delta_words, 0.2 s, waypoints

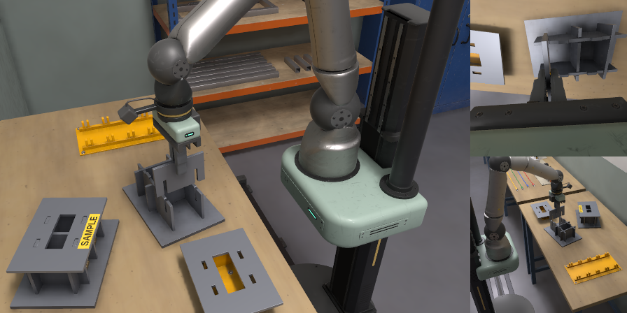R -112 549 727, 0 100 0, -54 0 84, 6. Base. Camera 696, 0 59 81, 100 0 0

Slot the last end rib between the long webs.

R left 1 down 8 tipaway 0 close 6 B500500500
